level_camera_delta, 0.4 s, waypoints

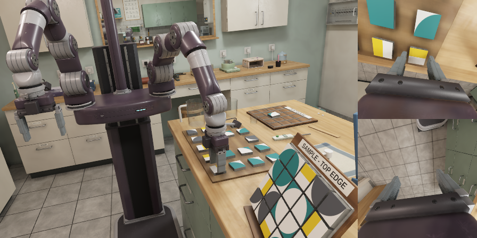R -445 283 721, 0 100 0, 97 0 22, 94. L 92 477 778, 0 100 0, 28 0 -96, 54. Base. Camera 515, -3 35 93, 100 9 0

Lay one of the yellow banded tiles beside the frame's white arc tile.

R500500500 L501512500500500500484 B500500500
